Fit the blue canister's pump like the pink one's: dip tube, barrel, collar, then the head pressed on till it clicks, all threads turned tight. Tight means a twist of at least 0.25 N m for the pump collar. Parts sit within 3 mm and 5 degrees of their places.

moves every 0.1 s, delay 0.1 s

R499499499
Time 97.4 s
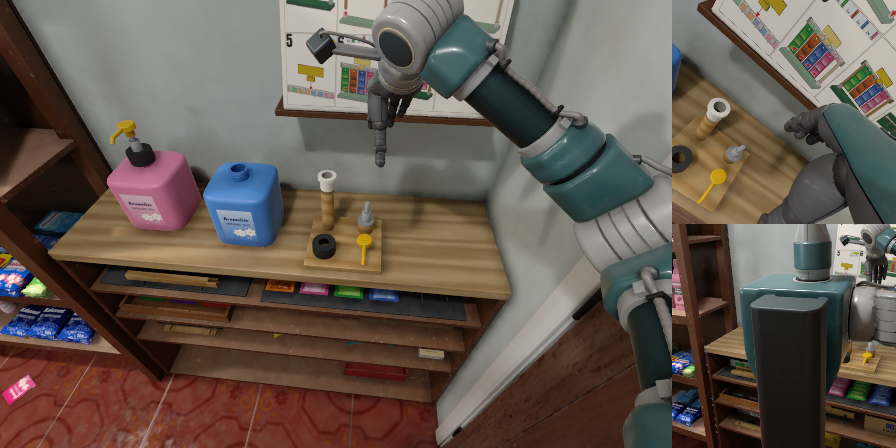C545 R514572369500600500501500600096t515488623i521606624m504606625r487607622l472604602e576560304

B501502500
B504508501
B508517502
B513527503
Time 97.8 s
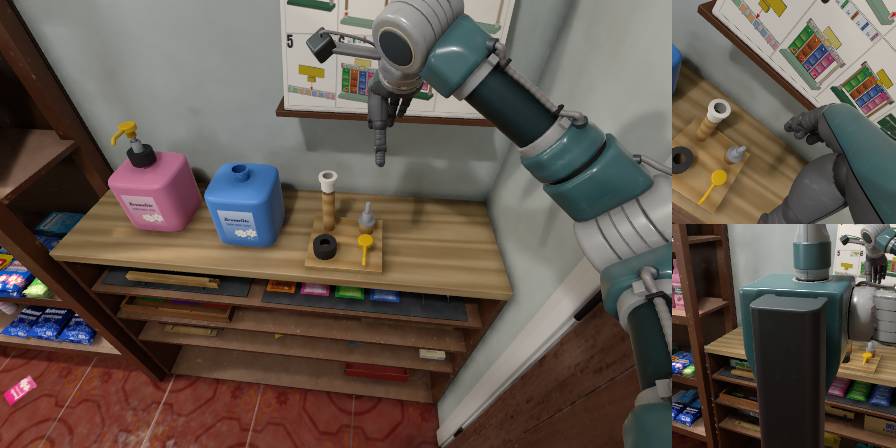C545 R514571370500600500501500600096t515488623i521606624m504606625r487607622l472604602e575560305

B517535504
B520542505
B523549506
B525555507
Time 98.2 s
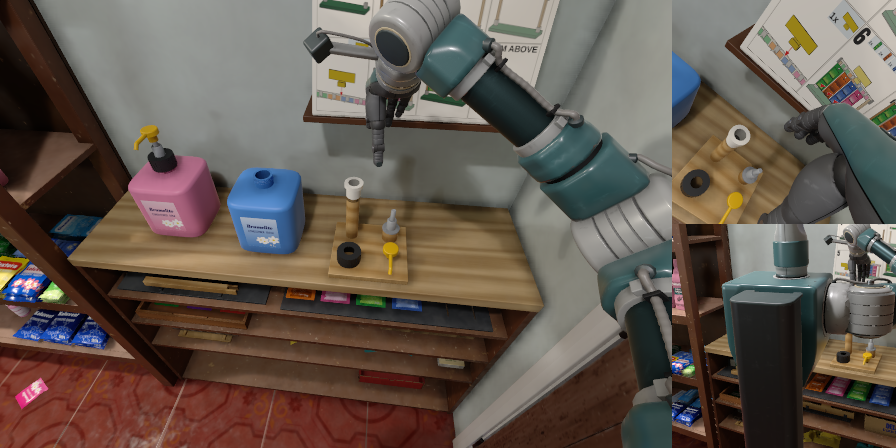C545 R513572370500600499501501600096t515488623i521606624m504606625r487607622l472604602e578560304

B528559507
B529563508
B531565508
B531567508
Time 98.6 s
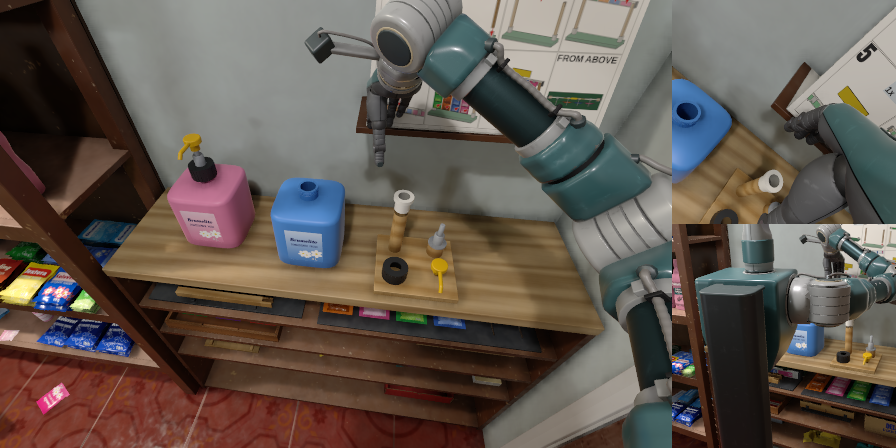C545 R514572369500600499501501600096t515488623i521606624m504606625r487607622l472604602e579560303

B532567508
B531566507
B530563507
B528560507
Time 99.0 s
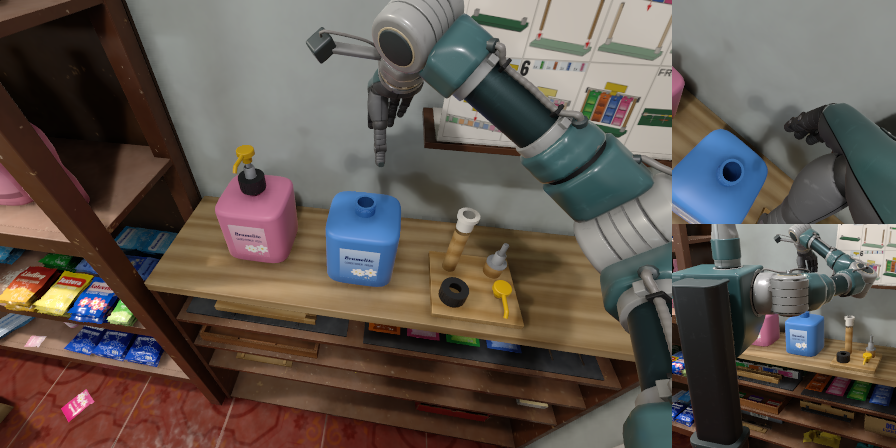C545 R514572369500600499501501600096t515488623i521606624m504606625r487607622l472604602e580560303

B526556507
B524550506
R499500498 B521543505
B518536504
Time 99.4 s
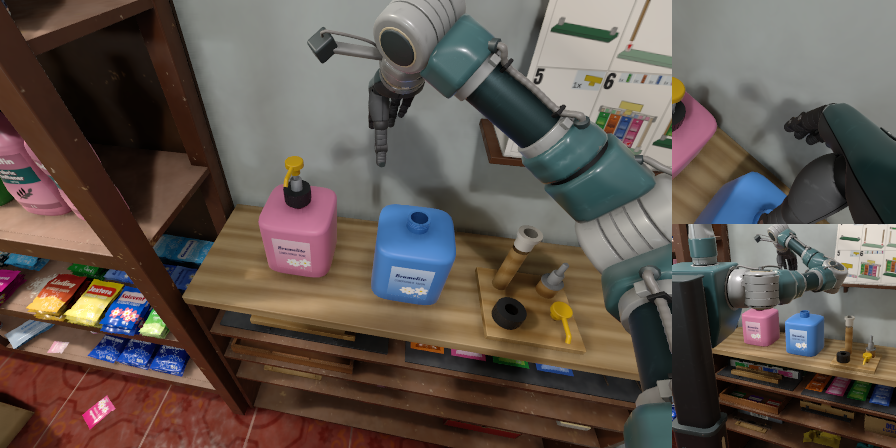C545 R514571369500600499501501600096t515488623i521606624m504606625r487607622l472604602e580560303

B514529503
B510520503
B505511502
hold
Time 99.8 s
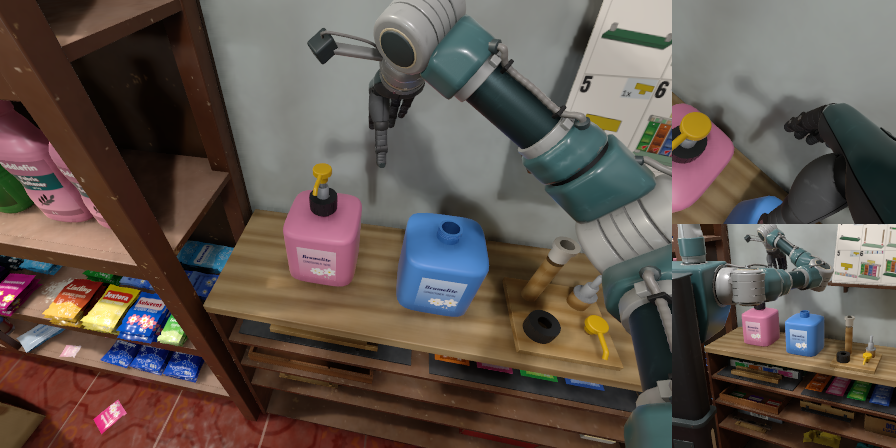C545 R515572369500600499501501600096t515488623i521606624m504606625r487607622l472604602e579560303

hold
hold
hold
hold
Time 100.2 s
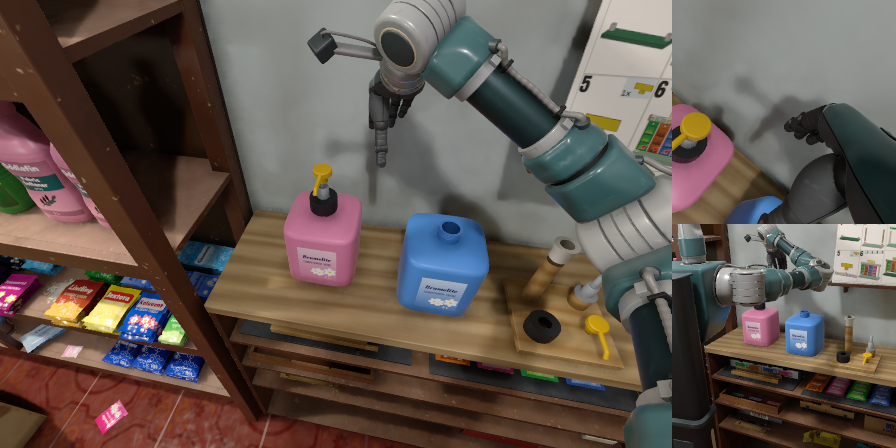C545 R514571369500600500501500600096t515488623i521606624m504606625r487607622l472604602e576560305

hold
hold
hold
hold
